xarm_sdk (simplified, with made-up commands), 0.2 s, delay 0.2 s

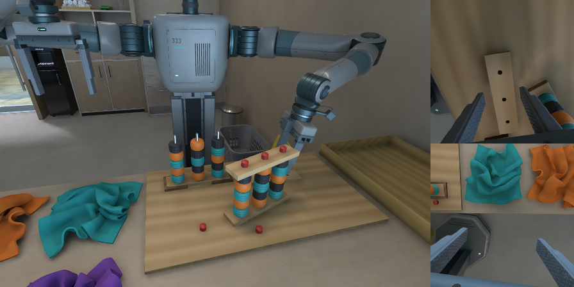R 434 -357 312, 0 0 -100, 0 -100 0, 128. L 501 276 72, 1 -21 -98, 100 5 0, 65. Base. Camera 1102 -14 495, -87 10 -48, 11 99 2
right.set_servo_cartesian([433.8, -356.8, 312.4, 180.0, 0.1, 0.0])
right.set_gripper_position(850)
left.set_servo_cartesian([501.3, 276.4, 72.2, -179.9, 11.9, 93.0])
left.set_gripper_position(431)
base.move(0.0, 0.0, 0.0)

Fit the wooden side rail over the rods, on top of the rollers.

right.set_servo_cartesian([433.6, -356.8, 312.6, 180.0, 0.1, 0.0])
left.set_servo_cartesian([501.0, 275.9, 62.8, -180.1, 11.9, 92.8])
base.move(0.1, -0.1, 0.0)
